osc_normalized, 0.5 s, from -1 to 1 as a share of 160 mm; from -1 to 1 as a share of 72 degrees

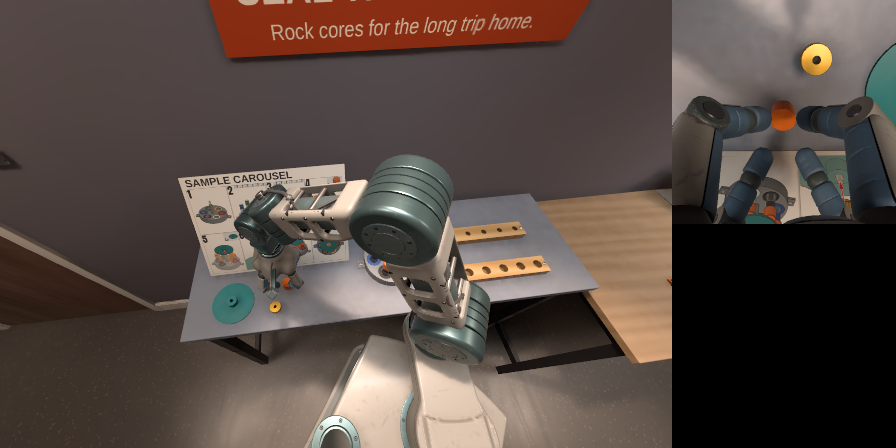R 165 463 69, 0 0 -100, 13 99 0, 38, tips 0 -29 157, 29 0 158, 0 29 157, -28 0 157. Base. Head 31 55. Camera 2 200 714, 49 29 -82, 51 -86 0

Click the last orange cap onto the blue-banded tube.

[0.001, -0.008, -0.242, 0.000, 0.000, 0.000, 0.50, 0.000, 0.000, 0.000, 0.000, 0.000, 0.000, 0.000, 0.000, 0.000, 0.000, 0.000, 0.000, 0.000, 0.000, 0.000, 0.000, 0.000]
